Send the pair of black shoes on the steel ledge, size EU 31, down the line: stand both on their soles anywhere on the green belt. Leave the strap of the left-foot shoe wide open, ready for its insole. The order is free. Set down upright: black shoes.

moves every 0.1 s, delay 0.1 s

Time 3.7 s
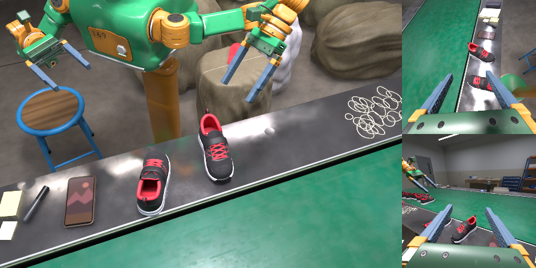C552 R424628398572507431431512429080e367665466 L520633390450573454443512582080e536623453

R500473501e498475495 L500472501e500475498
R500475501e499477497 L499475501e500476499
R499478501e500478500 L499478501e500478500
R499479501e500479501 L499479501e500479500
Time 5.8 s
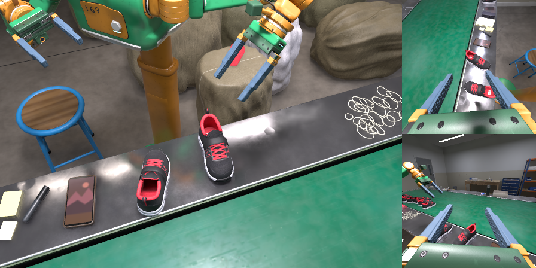C552 R424612398572507431431512429080e367649466 L512631382441572464445497584080e537607450

L473539478502494509500
L473539479500491509500
L472538479499488508500
L472538478498486508500
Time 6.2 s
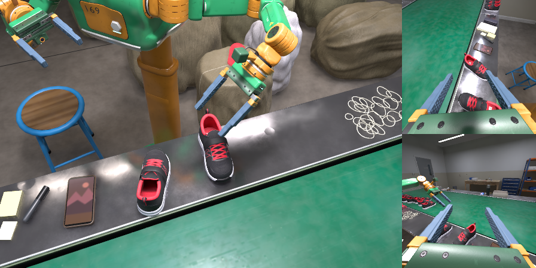C552 R424612398572507431431512429080e367649466 L500648372435565460439487578080e537611447

L472537479497484507500
L472535480497483506500
L472532482497482505500
L476525485496484503500
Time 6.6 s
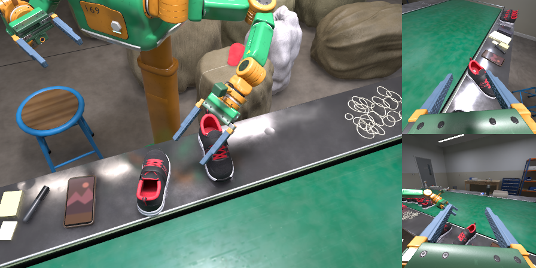C552 R424612398572507431431512429080e367649466 L488664363440557444424482562080e538613442

Re500500499 L480516491496488503500e499470455
L482512495497491503500e495477456
L484513495498491501500
L484513494498488500500
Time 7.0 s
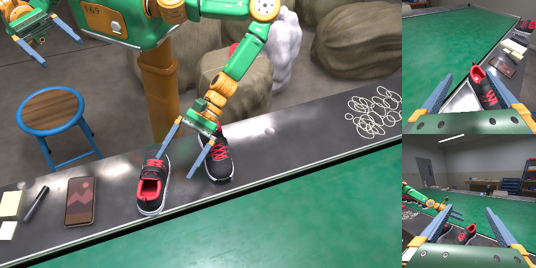C552 R424612398572507431431512429080e367649466 L480672359449553432415481549080e536605424

L481515493498485499500
L479516493498483497500
L479515494499482494500
L481511497500483492500
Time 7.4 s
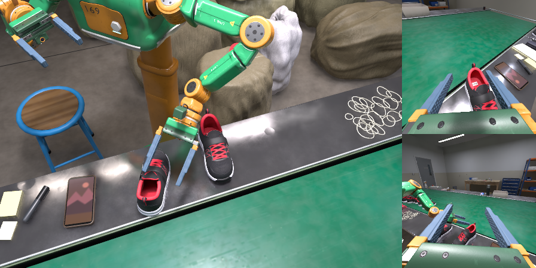C552 R424612398572507431431512429080e367649466 L472678355467552421406485529080e528616408

L484507500501485490500
L488504501501488491500
L491502501500492494500
L495501501500495496500
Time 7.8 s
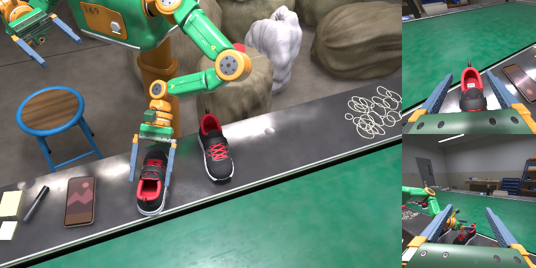C552 R424612398572507431431512429080e367649466 L466682355490556417401498510080e515625398

hold
L500499501
L500499501
hold
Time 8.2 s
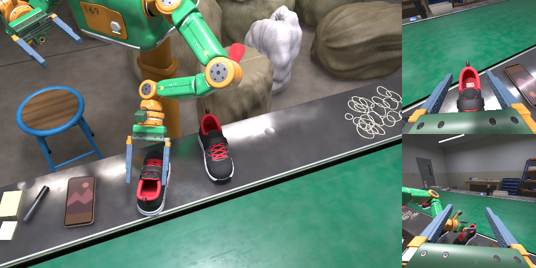C552 R424612398572507431431512429080e367649466 L465682355494556417400500507080e513626397

hold
hold
L500499502
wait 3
L500508500
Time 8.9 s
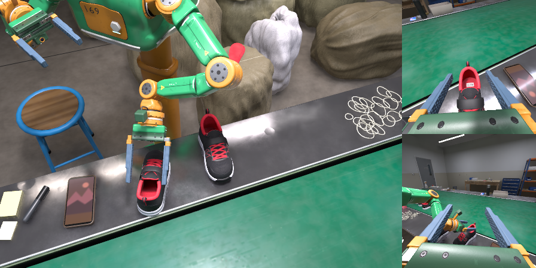C552 R424612398572507431431512429080e367649466 L465682355494556417400500507080e513626397

L500517498
L500527497
L501533497
L501529498
